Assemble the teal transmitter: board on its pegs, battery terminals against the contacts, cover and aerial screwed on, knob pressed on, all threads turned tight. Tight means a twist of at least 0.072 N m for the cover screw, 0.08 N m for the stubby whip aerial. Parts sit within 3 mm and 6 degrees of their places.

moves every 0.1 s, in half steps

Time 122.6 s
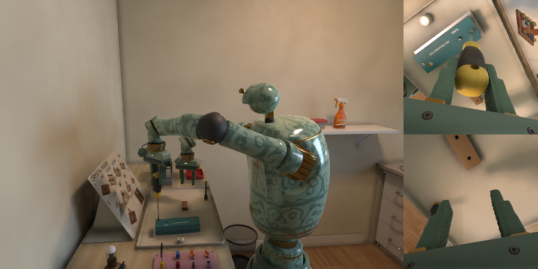C511 R485625550500600500403500524048e507564618 L460595484500600500422500563031e512532434

L503516500499508502500
L504514498500550500500
L502506497500594500500
L504506495498616499500
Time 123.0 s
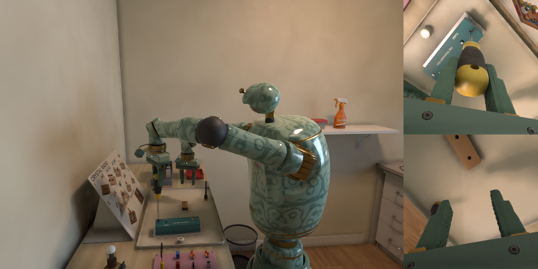C511 R485625551500600500403500524048e507564618 L460597484499600500449500586031e511536432

L502506494500620497500
L499506494500620497500
L499506494500620500500
L499506494500620500500
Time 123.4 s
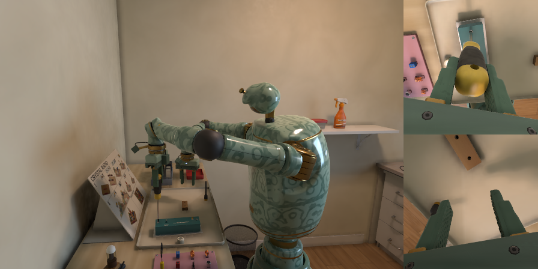C511 R485625551500600500403500524048e507564618 L460597483500600499524501597031e509544429

L499506494500622500500
L498506496500622500500
L497506498500620500500
L496506499500620500500
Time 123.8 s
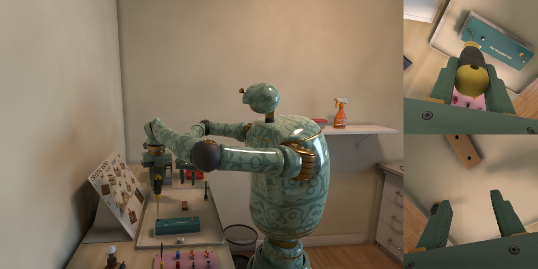C511 R485625550500600500403500524048e507564618 L459597482499600500595501532031e507553428

L496506499500620500500
L496506499500620500500
L497506500500622500500
L498506503500622500500
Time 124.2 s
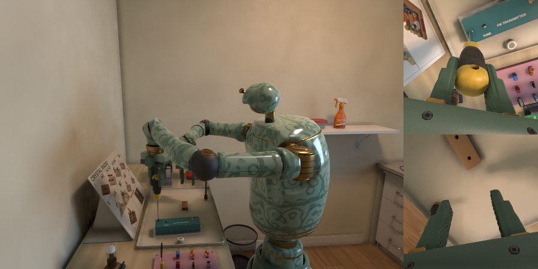C511 R485625551500600500403500524048e507564618 L458597482499600499584500446031e506560430

L498506503500620500500e495548516
L498506503500620500500e495536514
L499506504501622498500e498516506
L501506506501622498500e500508503
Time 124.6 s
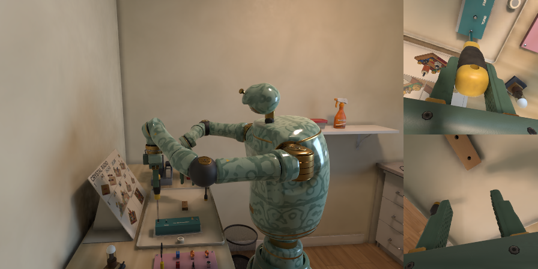C511 R485625551500600500403500524048e507565618 L458597483499600499510499401031e505566433

L502506504500620500500e500508503
L502506504500620500500e500506500
L502506504501614498500e501502498
L502506501501572498500
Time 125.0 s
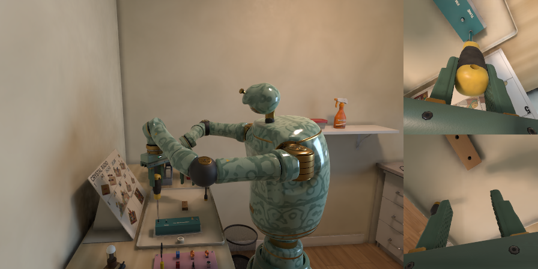C511 R485625550500600500403500524048e507565618 L458597483499600499431499428031e505565433

L502506501
hold
hold
L500496500500488500500
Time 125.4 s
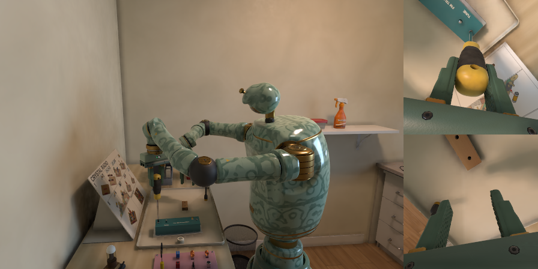C511 R485625551500600500403500524048e507564618 L458597484499600499423499436031e505566433

L500488500500468500500
L501486498502434501500
L501492496502402501500
L499496494500388500500
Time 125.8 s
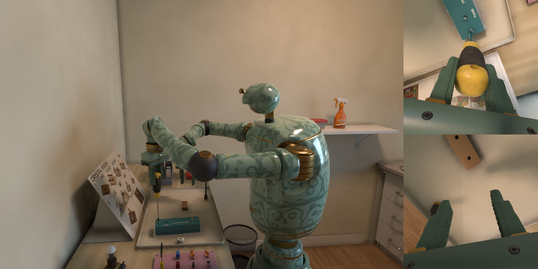C511 R485625551500600500403500524048e507564618 L458596483499600500451499413031e505560432

L501498496500384500500
L502498497500384500500
L504498495502384501500
L504498495502384501500
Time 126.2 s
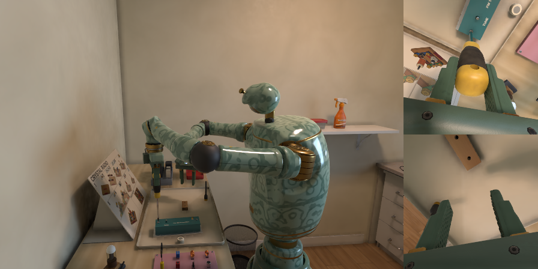C511 R485625551500600500403500524048e507564618 L458596482499600500545500411031e507552430

L505498496500384500500
L504498498500384500500
L506498499500386500500
L506498499500386500500
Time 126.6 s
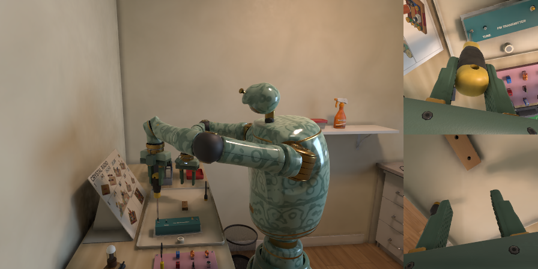C511 R485625551500600500403500524048e507564618 L459596482499600500594501466031e509544429

L507498500500384500500e510458507
L506498502500384500500
L506498502502384501500
L503496502502384501500
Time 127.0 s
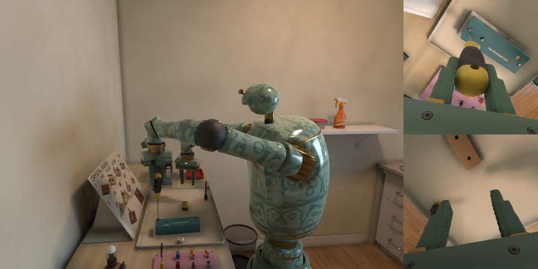C511 R485625551500600500403500524048e507565618 L460596482499600499580501559031e511536431

L505498504502384501500
L502498504500384500500e504484511
L502498504500384500500e501492508
L502498504500384500500e501496506
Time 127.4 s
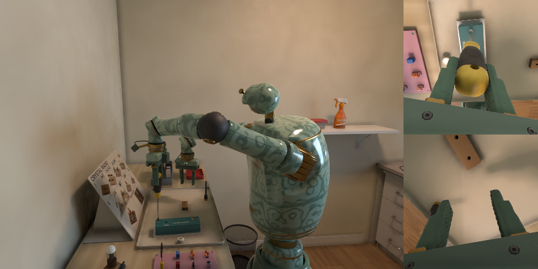C511 R485625551500600500403500524048e507565618 L460596483499600499506501600031e512531434

L502498504502384501500e497504500
L499498504502386501500e496506502
L498500503502392501500e496506502
L499498502500432500500
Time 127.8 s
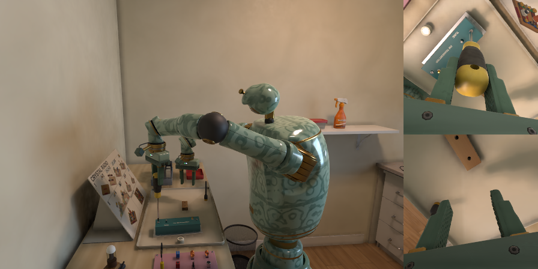C511 R485625550500600500403500524048e507565618 L460596484499600500429500571031e512532434

L502498501500476500500
hold
hold
L501508498
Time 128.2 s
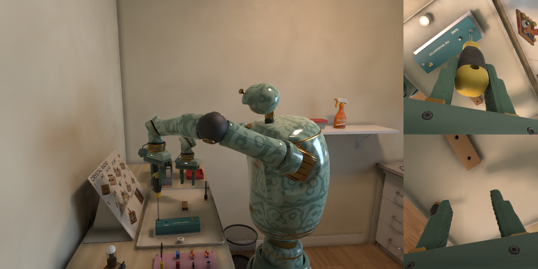C511 R485625550500600500403500524048e507565618 L460596484500600500422500563031e512532434

L501516498500508500500
L502512497500550500500
L505506496500594500500
L504506495498614499500
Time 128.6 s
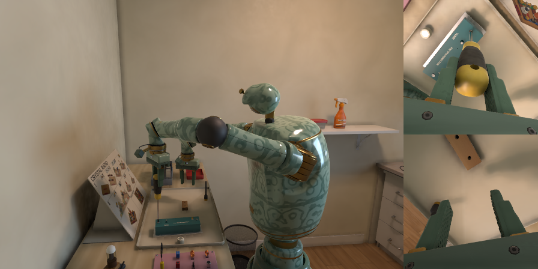C511 R485625551500600500403500524048e507565618 L460597483499600500449500586031e511536432

L502506494500620497500
L500506493500622497500
L500506493500620500500
L499506494500620500500
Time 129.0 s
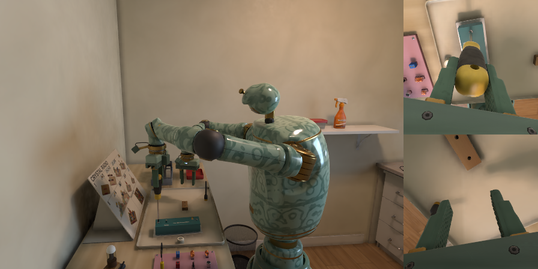C511 R485625551500600500403500524048e507565618 L460597482499600500535500594031e509544429

L498506496498620499500
L497506498498622499500
L497506498500622500500
L497506498500620500500
